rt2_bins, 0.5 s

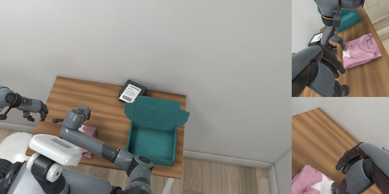R 506 158 69, 0 0 -100, 99 14 0, 28, tips 17 25 123, 25 68 124, 6 71 124, -15 71 121. L 419 327 151, 0 0 -100, -47 88 0, 25, tips 17 -26 124, 25 -67 125, 6 -68 125, -14 -68 121. Base. Camera -161 -246 1323, 59 8 -81, 24 -97 8

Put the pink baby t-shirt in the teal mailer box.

0 128 129 106 128 128 127 172 128 126 129 128 129 129 128 128 128 128 128 128 128 128 128 128 128 128 188 128 128 128 128 128 128 128 128 128 128 128 128 128 128 128
